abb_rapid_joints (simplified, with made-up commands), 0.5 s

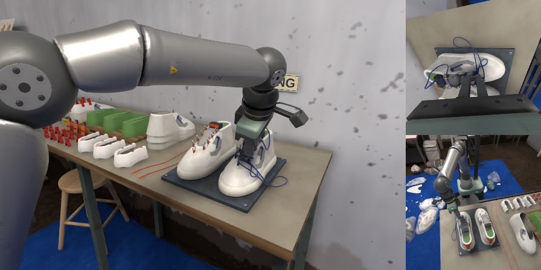R joints 18 17 -4 80 22 69 -120, 594 -139 123, 36 21 -91, -93 0 -36, 12. Torso joints 283. Base. Camera 69 -349 374, 77 52 -36, 56 -83 0
MoveAbsJ [18.3,17.1,-4.0,80.3,21.9,68.6,-119.8], v10, fine, tool0;
g_MoveTo 12.3;
Set_torso [282.8];
Set_base [0.0,0.0,0.0];

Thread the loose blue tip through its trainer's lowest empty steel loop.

MoveAbsJ [19.1,18.9,-4.0,80.6,22.5,67.0,-121.3], v50, fine, tool0;
